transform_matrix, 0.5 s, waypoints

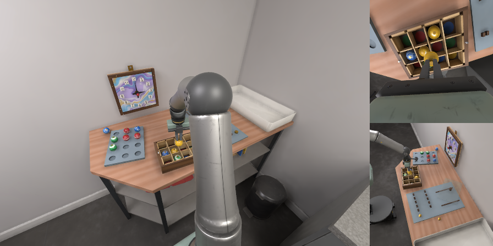R 527 -131 145, 0 0 -100, -30 -95 0, 9. Camera 8 109 703, 69 -37 -62, -47 -88 0
matrix: 0.954 -0.300 0.004 0.527 -0.300 -0.954 0.000 -0.131 0.004 -0.001 -1.000 0.145; gripper: 0.009

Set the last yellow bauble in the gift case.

matrix: 0.898 -0.440 -0.004 0.468 -0.440 -0.898 0.000 -0.210 -0.003 0.002 -1.000 0.126; gripper: 0.008
